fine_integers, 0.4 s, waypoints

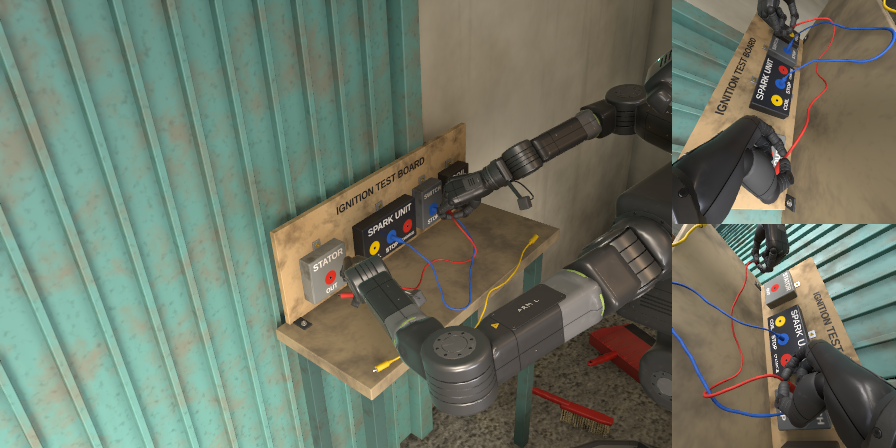R 546 66 108, 47 1 -88, 40 89 22, 0, tips 17 37 106, 19 53 108, 6 45 62, -10 42 56, -22 41 51. L 512 393 78, 46 9 -88, -58 78 -22, 0, tips 17 -36 107, 19 -53 109, 6 -45 63, -10 -43 56, -22 -42 51. Base. Camera -371 1053 925, 70 -50 -52, -63 -77 -10
54613,6551,10843,6283,25822,1688,0,1688,3729,10629,1919,5295,10835,640,4471,6248,-997,4196,5615,-2165,4132,5118,51169,39250,7796,-8929,24974,-957,0,1719,-3621,10719,1872,-5350,10876,644,-4477,6300,-1038,-4320,5569,-2194,-4170,5106,0,0,0

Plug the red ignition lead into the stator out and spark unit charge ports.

54704,11215,9483,2406,26561,3597,18,1830,4481,10273,2066,4535,10386,640,4423,6281,-997,4295,5616,-2101,4066,5150,51872,38480,7869,-5195,25983,-2942,48,1815,-4318,10311,1969,-4740,10477,643,-4487,6305,-1059,-4287,5569,-2132,-4100,5130,0,1,0
